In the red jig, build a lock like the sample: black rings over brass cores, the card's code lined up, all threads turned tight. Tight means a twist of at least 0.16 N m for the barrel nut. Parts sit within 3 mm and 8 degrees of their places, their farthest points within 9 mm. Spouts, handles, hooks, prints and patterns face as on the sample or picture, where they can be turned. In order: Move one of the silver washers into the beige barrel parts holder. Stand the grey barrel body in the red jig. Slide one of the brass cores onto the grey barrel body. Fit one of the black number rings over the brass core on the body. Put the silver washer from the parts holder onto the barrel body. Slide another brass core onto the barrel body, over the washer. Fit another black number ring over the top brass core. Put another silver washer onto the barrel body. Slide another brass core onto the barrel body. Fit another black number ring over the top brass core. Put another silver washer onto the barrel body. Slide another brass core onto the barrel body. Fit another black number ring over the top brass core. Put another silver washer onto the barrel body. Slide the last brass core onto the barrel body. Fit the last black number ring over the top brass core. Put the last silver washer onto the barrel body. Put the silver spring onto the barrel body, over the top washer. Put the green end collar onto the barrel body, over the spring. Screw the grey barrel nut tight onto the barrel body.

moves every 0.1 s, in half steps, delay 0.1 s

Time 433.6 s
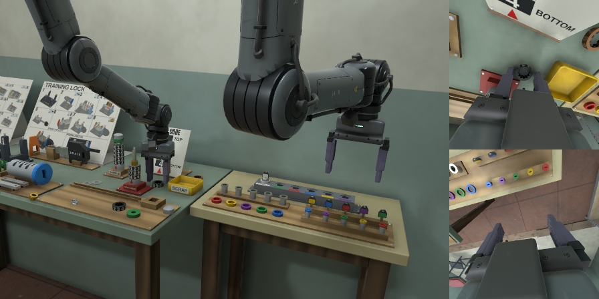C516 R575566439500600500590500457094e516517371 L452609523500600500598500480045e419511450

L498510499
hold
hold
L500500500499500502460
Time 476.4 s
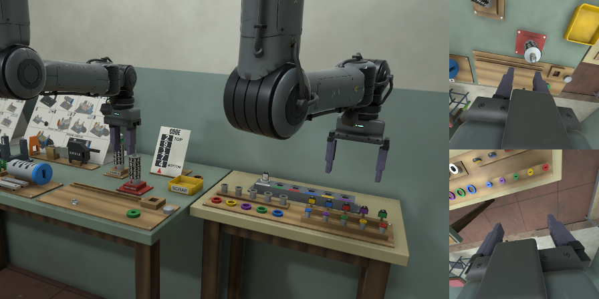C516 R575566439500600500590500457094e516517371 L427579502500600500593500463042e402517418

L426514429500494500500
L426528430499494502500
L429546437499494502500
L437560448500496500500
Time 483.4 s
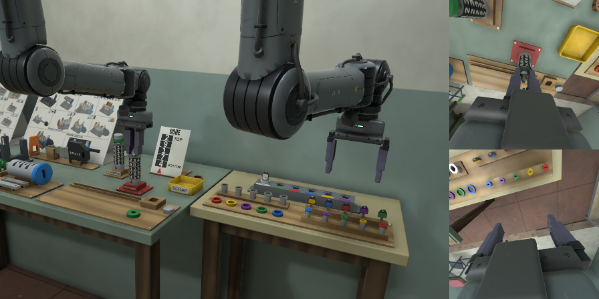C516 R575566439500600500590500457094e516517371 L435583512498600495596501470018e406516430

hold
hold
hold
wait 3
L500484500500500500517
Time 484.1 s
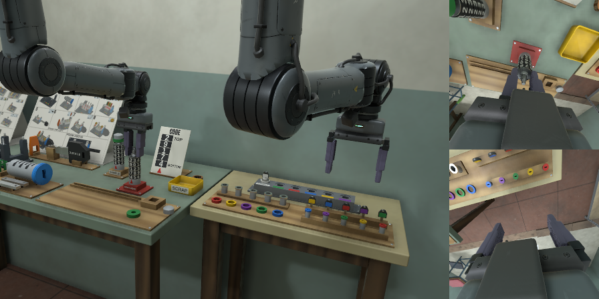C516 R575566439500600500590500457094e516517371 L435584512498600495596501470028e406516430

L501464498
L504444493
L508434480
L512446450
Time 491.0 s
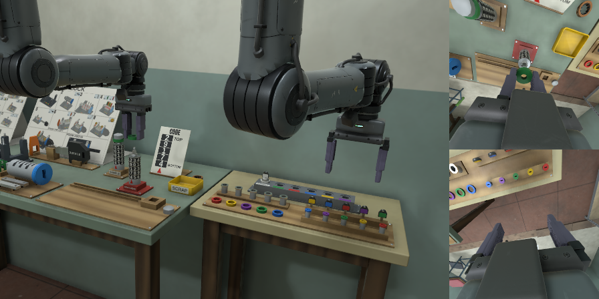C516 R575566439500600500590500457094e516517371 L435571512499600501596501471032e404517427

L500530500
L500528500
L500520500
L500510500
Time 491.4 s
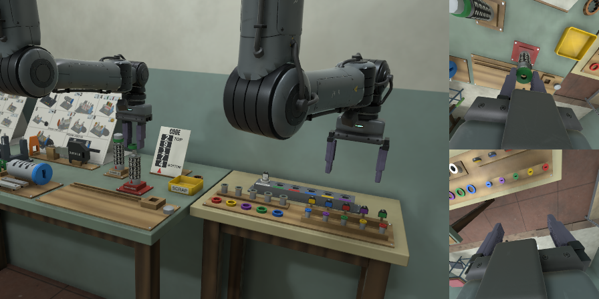C516 R575566439500600500590500457094e516517371 L435578512499600501596501471032e404517427

L500506500
L499504502
hold
L500502500
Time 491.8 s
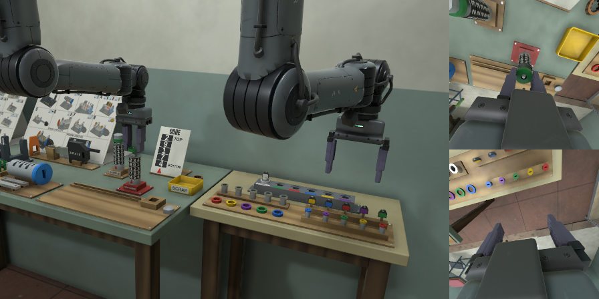C516 R575566439500600500590500457094e516517371 L435580512499600501596501471032e404517427

hold
hold
L500506500
L500512500500500500512
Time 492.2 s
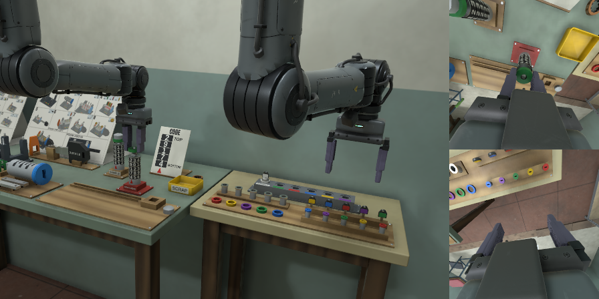C516 R575566439500600500590500457094e516517371 L435580512499600501596501471032e404517427

L500508500
hold
L500500500
hold
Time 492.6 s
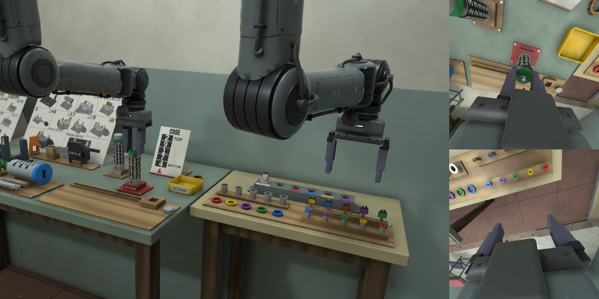C516 R575566439500600500590500457094e516517371 L435581512499600501596501471032e404517427

hold
hold
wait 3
L500484500
L501468498
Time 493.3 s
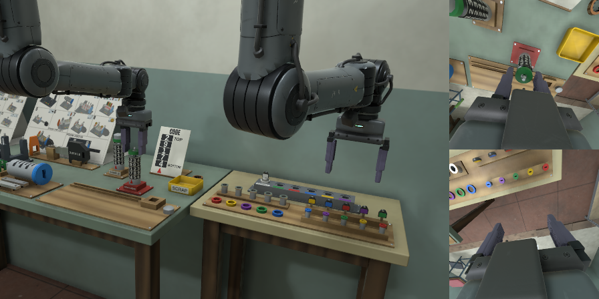C516 R575566439500600500590500457094e516517371 L435581512499600501596501471044e404517427

L507462490499496502500
L517464480500490500494
L534476459500476500500
L550492438500462500500
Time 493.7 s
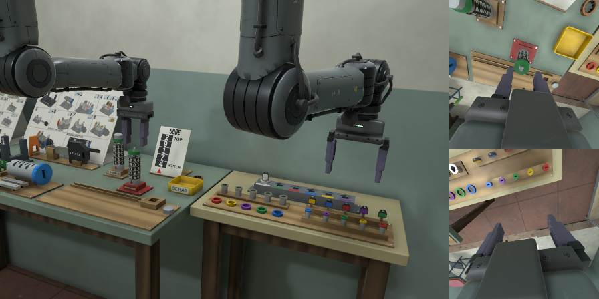C516 R575566439500600500590500457094e516517371 L437574510499600501597502474044e403517425

L559506429500454500500
L559514429499450497500
L558522431499450497500
L558530431501448498500
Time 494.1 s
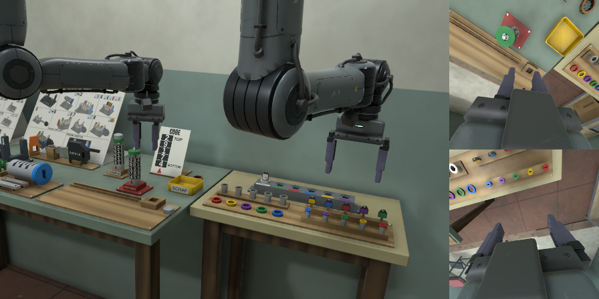C516 R575566439500600500590500457094e516517371 L449574495499600501600501508038e399517421

L554538433501448498500
L550546438499450497500
L544558444498450499500
L540566453500454500500
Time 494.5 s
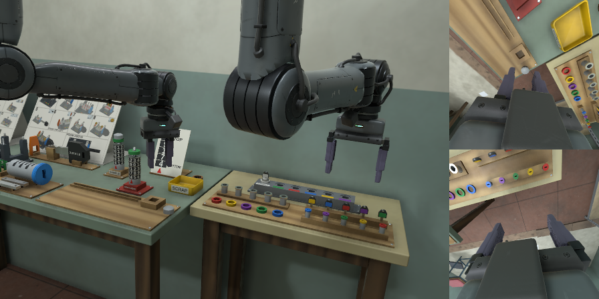C516 R575566439500600500590500457094e516517371 L461582480500600501589500546038e400517417

L527566469501466498500
L515560480501480498500
L507546490500492500500
L503528499500498500500
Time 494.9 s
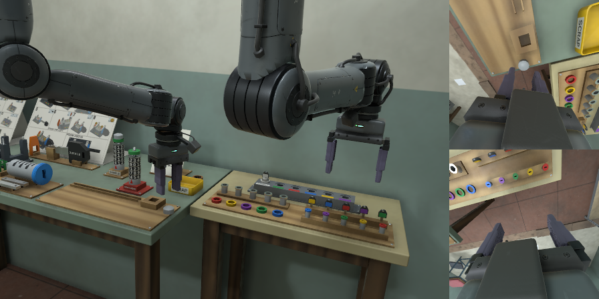C516 R575566439500600500590500457094e516517371 L468597472500600500573500568038e409516412

L501514503
hold
hold
hold
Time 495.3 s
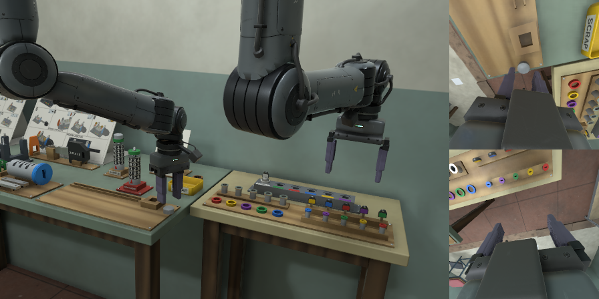C516 R575566439500600500590500457094e516517371 L468601472500600500573500569038e412516411

hold
L498510499500498500500
L498522499500496500500
L500530500500496500500
L500532500500496500500
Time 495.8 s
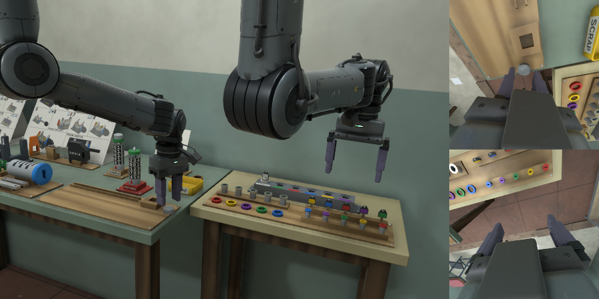C516 R575566439500600500590500457094e516517371 L468603472500600500572500570038e413516411

L500526500
L498518499
L500510500
hold
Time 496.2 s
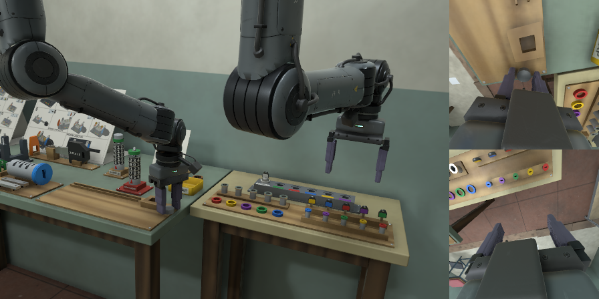C516 R575566439500600500590500457094e516517371 L468609472500600500570500571038e416515411

hold
L500498500500500500462
hold
hold
hold
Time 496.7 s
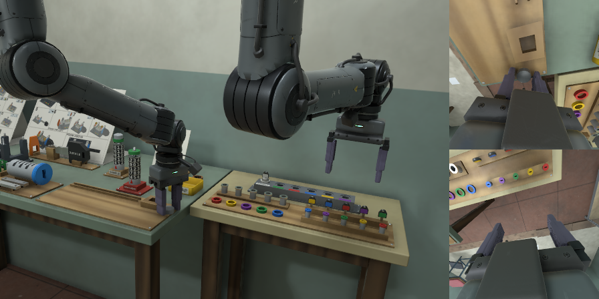C516 R575566439500600500590500457094e516517371 L468610472500600500570500571038e416515411

hold
hold
hold
hold
L500484500
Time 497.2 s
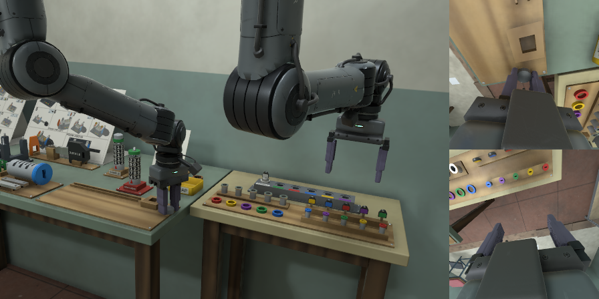C516 R575566439500600500590500457094e516517371 L468610472500600500571500571029e416515411

L498464504
L489442512
L478424525500496500500
L467418537500494500500
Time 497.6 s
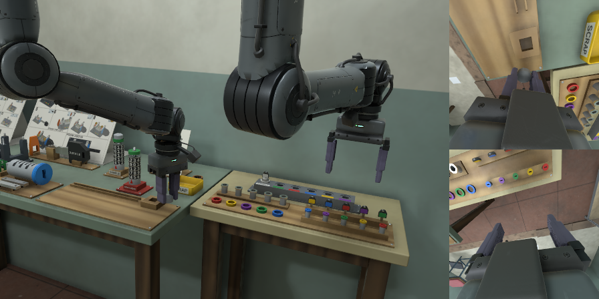C516 R575566439500600500590500457094e516517371 L466600474500600500570500571029e413516411

L462424548499494502500
L455432558499492502500
L450438562498492499500
L447444565498492499500
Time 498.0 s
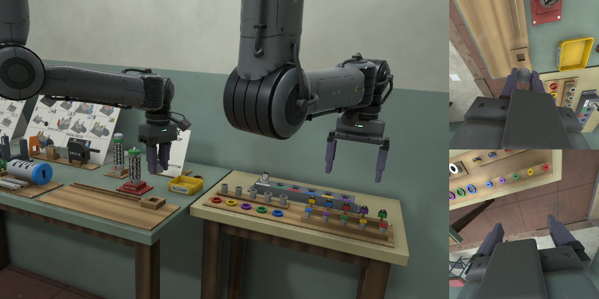C516 R575566439500600500590500457094e516517371 L457583485500600500566500575029e403517417

L445450568500492500500
L443456572502492501500
L444464570502494501500
L450472562500496500500
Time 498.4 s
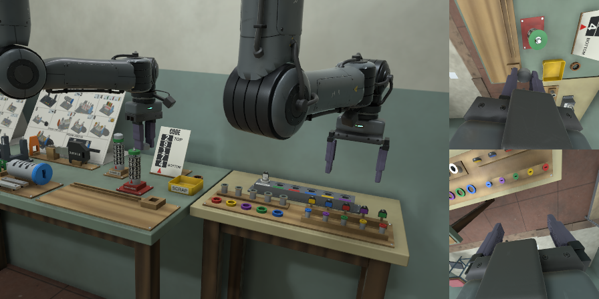C516 R575566439500600500590500457094e516517371 L444572501500600500561500579029e400517424

L457480552500496500500
L467490537
L478496525
L490500511
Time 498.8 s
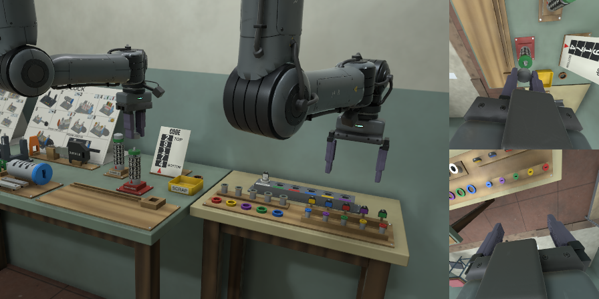C516 R575566439500600500590500457094e516517371 L436569511500600500560500580029e401516430

L498500504
hold
hold
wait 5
L500512500
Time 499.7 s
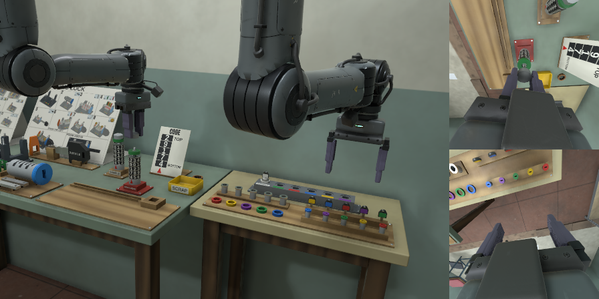C516 R575566439500600500590500457094e516517371 L435569512500600500560499580029e401516431

L502524501
L502528501
L502526501
L500520500
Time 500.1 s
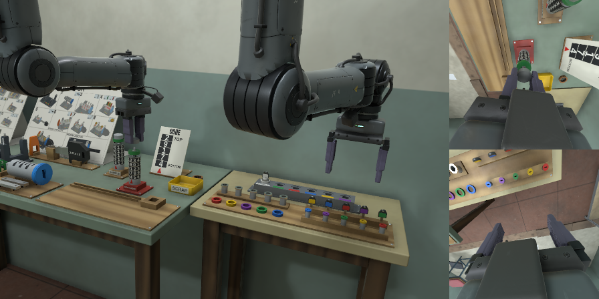C516 R575566439500600500590500457094e516517371 L435574512500600500560500580029e404517430

L500512500
L500508500
L500506500
L500504500
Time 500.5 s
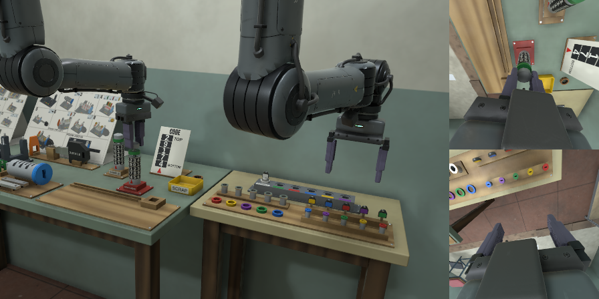C516 R575566439500600500590500457094e516517371 L435577512500600500560500580029e406517429

L500504500
hold
hold
L500502500500550500500
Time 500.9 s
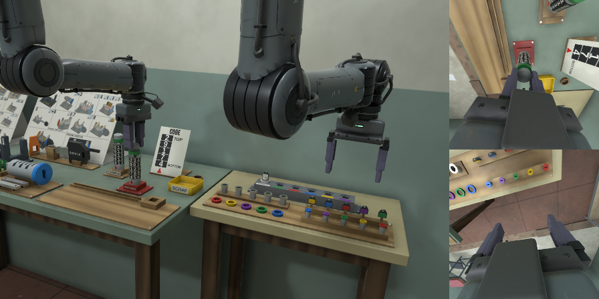C516 R575566439500600500590500457094e516517371 L435577512500600500560500580029e406517429

L500502500500598500500
L498502499500612500500
L500502500500614500500
L500502500500614500500
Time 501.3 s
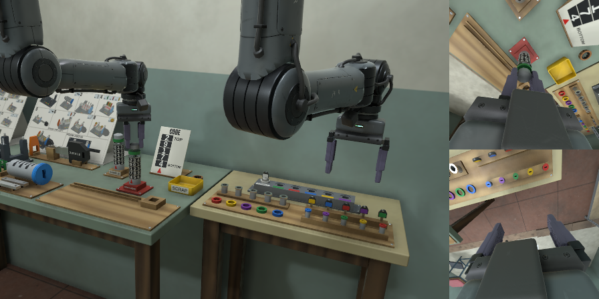C516 R575566439500600500590500457094e516517371 L435577512500600500597500523029e405517427

L500502500500614500500
L500502500500614500500
L500502500500614500500
L500502500500614500500
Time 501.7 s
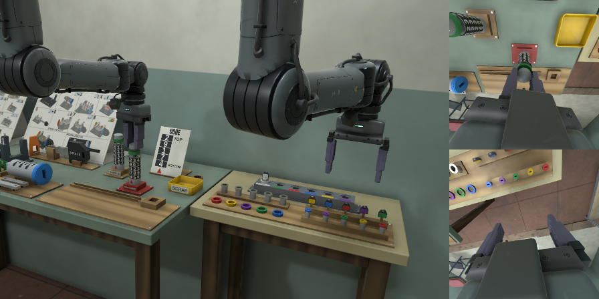C516 R575566439500600500590500457094e516517371 L435577512500600500579500439029e405517427

L500502500500612500500
L500502500500612500500
L500502500500614500500
L500502500500614500500
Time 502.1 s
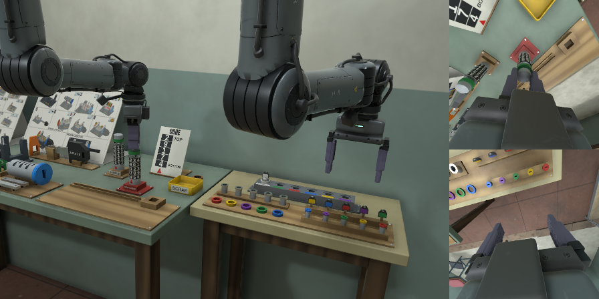C516 R575566439500600500590500457094e516517371 L435577512500600500504500400029e406517428

L500502500500614500500
L500502500500612500500
L500502500500612500500
L500502500500614500500
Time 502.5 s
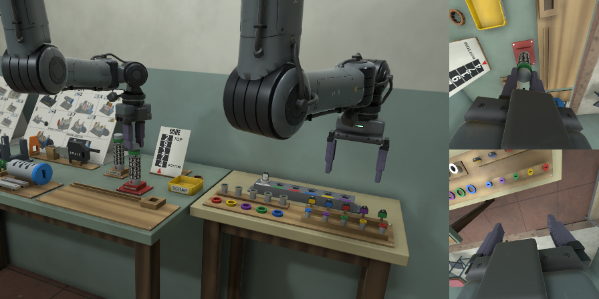C516 R575566439500600500590500457094e516517371 L435577512500600500426500433029e407516432

L500502500500614500500
L500502500500612500500e498498513
L500502500500612500500e501502498
L501502498500614500500e497502496
